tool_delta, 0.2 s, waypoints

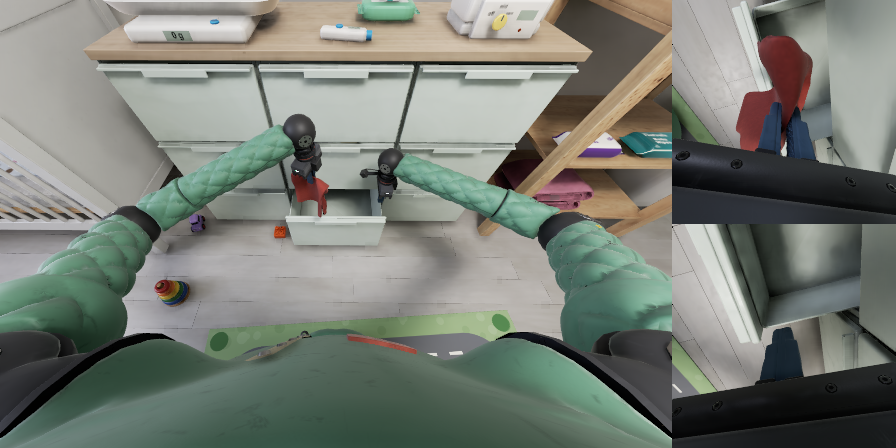R 186 724 603, 0 100 4, 1 -4 100, 0. L -87 574 572, 6 99 14, 45 -15 88, 8. Base. Head 0 56. Camera 1045, 0 83 55, 100 0 0

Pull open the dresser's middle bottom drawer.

R496500500 L498517508498502490499 B500500500 E499499
